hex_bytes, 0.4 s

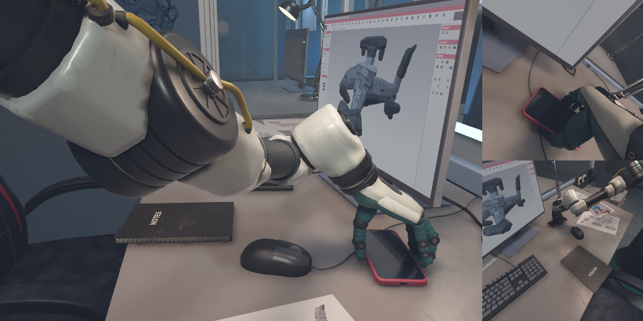R 222 326 526, 1 100 0, 100 -1 -2, 69, tips 17 8 125, 20 93 128, 4 91 125, -13 91 121, -27 91 109. Camera 342, -1 30 95, 100 3 0

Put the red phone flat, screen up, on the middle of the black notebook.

85770A5C08027FE6D370B7F38077F6800800800800800800800800800800800800
